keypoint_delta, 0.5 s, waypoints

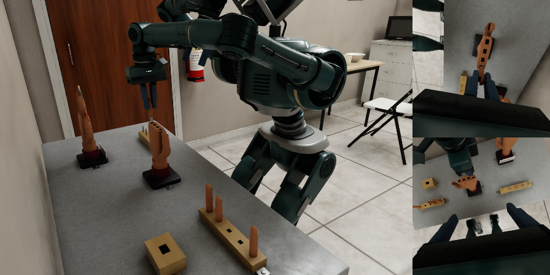R -45 142 967, -37 90 -21, -49 0 87, 110. L -181 259 864, 1 100 0, -86 1 -51, 14. Base. Camera 510, -1 40 92, 100 3 0

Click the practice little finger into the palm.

R500500500 L500517500511500506488500492 B500500500
